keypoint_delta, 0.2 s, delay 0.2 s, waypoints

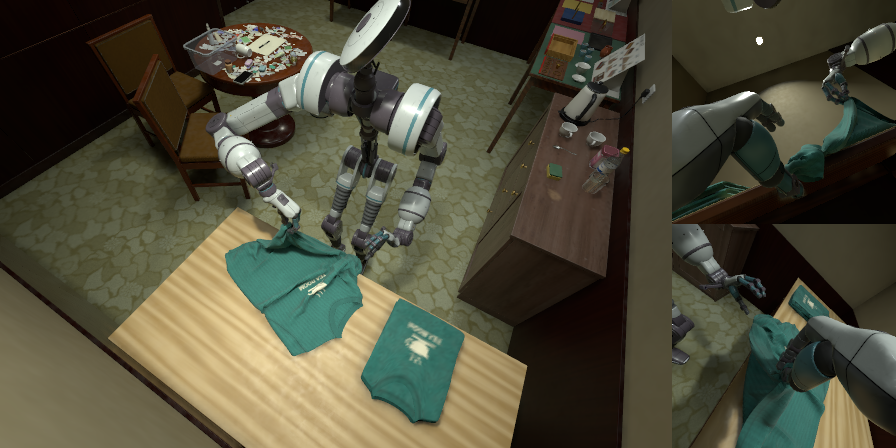R -142 1026 689, -7 99 -9, 86 1 -50, 0, tips 15 58 150, 30 71 156, 5 76 157. L 202 1198 674, -75 10 -66, 8 99 6, 108, tips 21 6 153, 30 -122 154, 6 -122 155. Base. Camera 2012, 4 83 56, 100 -5 0

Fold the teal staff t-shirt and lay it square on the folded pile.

R500500499496500504504500500t511528486i499471486m501479490 L480510492500497492507488497t500500500i500500500 B500500501
